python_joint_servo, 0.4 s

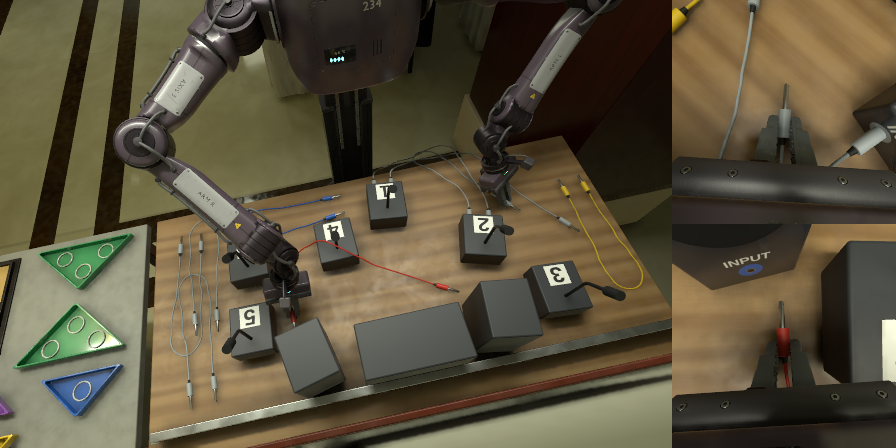R joints 68 50 -107 90 -41 -31 119, 520 -273 23, 37 -10 -93, 4 -99 12, 13. L joints 37 79 -98 117 -7 -55 128, 330 375 18, 40 30 -87, 59 -81 0, 12. Torso joints 826. Base. Camera 803 -125 976, -47 1 -88, 19 98 -9
right.servo_j([1.194, 0.868, -1.861, 1.578, -0.721, -0.548, 2.081])
right.gripper.move(0.013)
left.servo_j([0.649, 1.387, -1.717, 2.046, -0.123, -0.953, 2.240])
left.gripper.move(0.012)
torso.move(0.826)
base.move(0.000, 0.000, 0.000)

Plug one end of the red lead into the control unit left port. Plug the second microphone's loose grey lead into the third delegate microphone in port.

right.servo_j([1.309, 0.784, -1.714, 1.658, -1.149, -0.501, 2.380])
right.gripper.move(0.007)
left.servo_j([0.697, 1.495, -1.660, 2.117, -0.211, -0.862, 2.156])
left.gripper.move(0.000)
